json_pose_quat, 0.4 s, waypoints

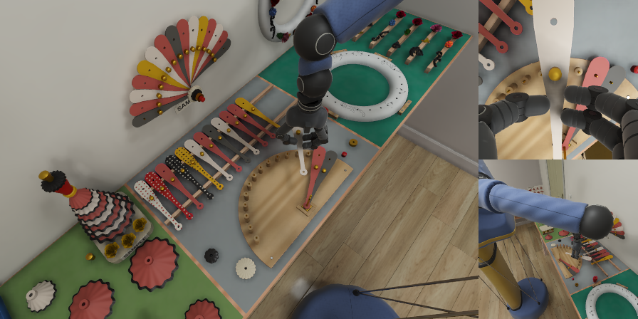R 604 -271 879, 1 -1 -100, -77 -64 0, 13, tips 0 -21 159, 15 16 160, -15 14 160. Base. Camera 377 166 1590, 40 -32 -86, -72 -69 -8
{"arm": {"position": [0.604, -0.271, 0.879], "rotation": [0.002, 0.905, -0.425, 0.005], "gripper": 0.013, "thumb": [0.000, -0.021, 0.159], "index": [0.015, 0.016, 0.160], "middle": [-0.015, 0.014, 0.160]}, "base": [0.000, 0.000, 0.000]}

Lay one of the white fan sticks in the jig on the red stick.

{"arm": {"position": [0.552, -0.233, 0.874], "rotation": [0.003, 0.873, -0.489, 0.001], "gripper": 0.000, "thumb": [0.000, -0.019, 0.158], "index": [0.015, 0.013, 0.158], "middle": [-0.015, 0.013, 0.159]}}
